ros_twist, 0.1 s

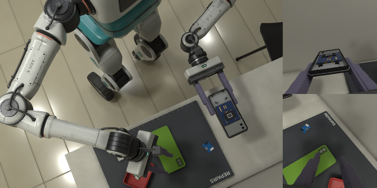R 571 -300 99, 50 29 -82, 50 -87 0, 48. L 566 -25 110, 95 -32 -1, -32 -95 0, 76. Camera 553 -395 1218, -18 17 -97, 68 73 0

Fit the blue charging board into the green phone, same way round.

right_twist: {linear: {x: 0.082, y: 0.207, z: -0.035}, angular: {x: 0.03, y: -0.01, z: 1.22}}
right_gripper: {position: 0.048}
left_twist: {linear: {x: 0.000, y: 0.000, z: 0.000}, angular: {x: 0.00, y: 0.00, z: 0.00}}
left_gripper: {position: 0.060}
